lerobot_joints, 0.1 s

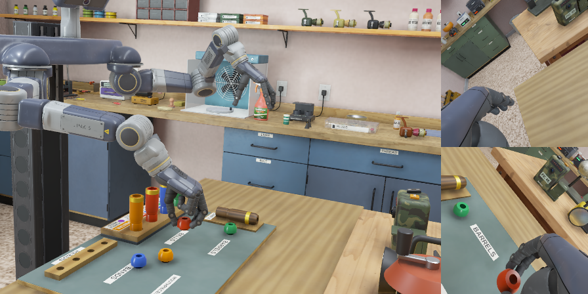R joints 46 87 -95 65 97 -47 -12, 647 -255 100, 1 1 -100, 88 47 1, 26, tips 15 26 124, 24 67 126, 7 66 125, -10 43 56, -22 42 51. L joints 48 92 -55 88 63 -98 40, 559 275 316, -1 0 -100, -99 -17 1, 96, tips 15 12 123, 21 -106 124, 4 -106 125, -13 -107 122, -28 -104 102. Torso joints 533. Base. Camera 1200 -1142 511, -46 86 -22, 88 48 6
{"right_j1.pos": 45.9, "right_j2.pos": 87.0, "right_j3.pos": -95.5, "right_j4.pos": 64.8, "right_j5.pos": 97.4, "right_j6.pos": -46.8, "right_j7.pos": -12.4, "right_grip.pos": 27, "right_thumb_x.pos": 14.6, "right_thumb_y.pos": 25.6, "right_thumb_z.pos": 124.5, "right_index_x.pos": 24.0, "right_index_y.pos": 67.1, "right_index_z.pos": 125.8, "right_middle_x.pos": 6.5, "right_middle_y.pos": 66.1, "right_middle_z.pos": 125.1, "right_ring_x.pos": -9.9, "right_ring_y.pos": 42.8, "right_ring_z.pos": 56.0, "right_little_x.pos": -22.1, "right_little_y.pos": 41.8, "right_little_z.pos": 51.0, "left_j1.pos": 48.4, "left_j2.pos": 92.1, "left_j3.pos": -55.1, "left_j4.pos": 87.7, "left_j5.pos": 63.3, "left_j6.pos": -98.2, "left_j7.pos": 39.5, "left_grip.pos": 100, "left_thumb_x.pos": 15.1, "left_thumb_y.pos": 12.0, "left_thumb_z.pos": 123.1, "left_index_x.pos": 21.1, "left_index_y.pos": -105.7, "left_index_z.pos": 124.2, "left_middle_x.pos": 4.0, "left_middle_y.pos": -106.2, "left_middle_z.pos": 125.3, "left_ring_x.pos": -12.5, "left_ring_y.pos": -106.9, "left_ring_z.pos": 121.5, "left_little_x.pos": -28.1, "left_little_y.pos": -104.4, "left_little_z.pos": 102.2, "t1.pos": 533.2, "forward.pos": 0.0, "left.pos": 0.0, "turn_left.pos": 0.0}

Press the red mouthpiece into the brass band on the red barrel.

{"right_j1.pos": 50.7, "right_j2.pos": 90.4, "right_j3.pos": -95.5, "right_j4.pos": 77.6, "right_j5.pos": 95.0, "right_j6.pos": -47.5, "right_j7.pos": -4.6, "right_grip.pos": 12, "right_thumb_x.pos": 19.5, "right_thumb_y.pos": 58.5, "right_thumb_z.pos": 111.5, "right_index_x.pos": 21.3, "right_index_y.pos": 48.1, "right_index_z.pos": 118.8, "right_middle_x.pos": 5.2, "right_middle_y.pos": 52.0, "right_middle_z.pos": 118.9, "right_ring_x.pos": -9.9, "right_ring_y.pos": 43.2, "right_ring_z.pos": 55.6, "right_little_x.pos": -21.7, "right_little_y.pos": 41.8, "right_little_z.pos": 51.0, "left_j1.pos": 48.3, "left_j2.pos": 92.1, "left_j3.pos": -55.1, "left_j4.pos": 87.5, "left_j5.pos": 63.3, "left_j6.pos": -98.2, "left_j7.pos": 39.5, "left_grip.pos": 100, "left_thumb_x.pos": 15.1, "left_thumb_y.pos": 12.0, "left_thumb_z.pos": 123.1, "left_index_x.pos": 21.1, "left_index_y.pos": -105.7, "left_index_z.pos": 124.2, "left_middle_x.pos": 4.0, "left_middle_y.pos": -106.2, "left_middle_z.pos": 125.3, "left_ring_x.pos": -12.5, "left_ring_y.pos": -106.9, "left_ring_z.pos": 121.5, "left_little_x.pos": -28.1, "left_little_y.pos": -104.4, "left_little_z.pos": 102.2, "t1.pos": 532.5, "forward.pos": -0.2, "left.pos": 0.0, "turn_left.pos": 0.0}
